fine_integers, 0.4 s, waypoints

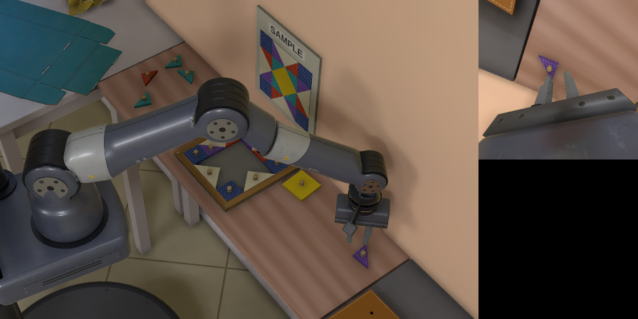R 622 -267 53, 1 0 -100, -83 56 -1, 24. Base. Camera -40 -1082 1496, 28 59 -76, 90 -43 -1
62217,-26726,5312,-14663,27743,-90,2444,0,0,0

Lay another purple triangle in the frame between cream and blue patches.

62704,-28954,4912,-14659,27741,-172,2444,-32,-18,-1
